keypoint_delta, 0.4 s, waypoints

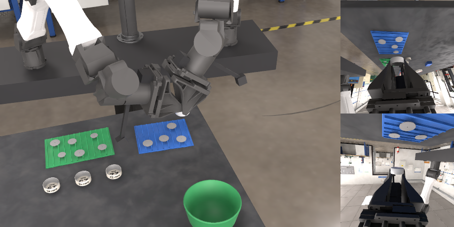R -9 574 805, 88 27 39, -40 -4 92, 25. L 8 581 812, -59 78 -22, 36 0 -93, 34. Camera 675, -3 59 80, 100 4 0

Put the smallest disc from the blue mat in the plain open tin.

R487489495500503495501504496 L500500500498500504502500496
